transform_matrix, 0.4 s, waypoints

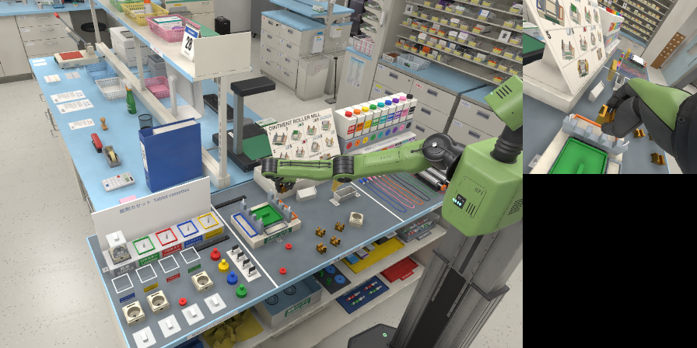R 360 -635 181, -3 -19 -98, -99 -9 5, 20, tips 15 29 124, 24 63 125, 6 64 125, -10 43 55. Base. Camera 1088 476 1209, -39 -71 -58, -89 45 5
matrix: 0.102 -0.994 -0.033 0.360 -0.978 -0.094 -0.188 -0.635 0.184 0.051 -0.982 0.181; gripper: 0.020; thumb: 0.015 0.029 0.124; index: 0.024 0.063 0.125; middle: 0.006 0.064 0.125; ring: -0.010 0.043 0.055
base: 0.000 0.000 0.000

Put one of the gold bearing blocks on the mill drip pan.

matrix: 0.078 -0.997 0.008 0.366 -0.974 -0.077 -0.213 -0.634 0.213 0.009 -0.977 0.151; gripper: 0.005; thumb: 0.016 0.047 0.119; index: 0.022 0.054 0.122; middle: 0.006 0.056 0.122; ring: -0.010 0.043 0.056
